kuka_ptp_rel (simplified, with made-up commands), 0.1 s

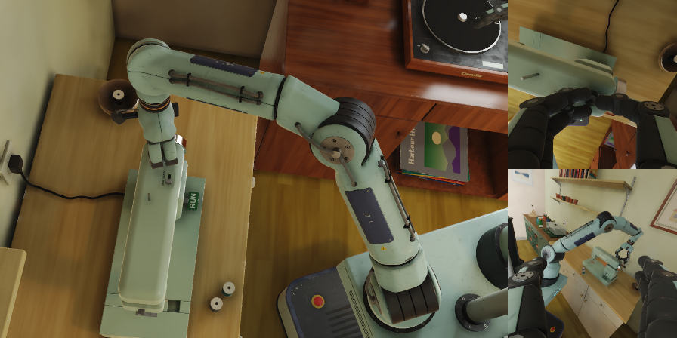R joints -8 6 -6 100 13 121 -70, 405 -68 592, -31 92 -21, 91 36 19, 152, tips 0 -92 177, 15 90 178, -15 90 178. L joints -2 37 -64 67 -15 99 96, 510 624 301, -12 -1 -99, 99 -4 -12, 5, tips 0 16 158, 15 -11 160, -15 -12 160. Torso joints 525. Camera -8 758 1429, 34 -26 -91, -32 -94 15

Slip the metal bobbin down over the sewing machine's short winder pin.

L: PTP_REL {A1 0.01, A2 0.05, A3 0.03, A4 0.22, A5 0.18, A6 -0.33, A7 0.12}
L: GRIP(0.0)
L: SET_thumb({thumb_x 0.0, thumb_y -1.9, thumb_z -0.9})
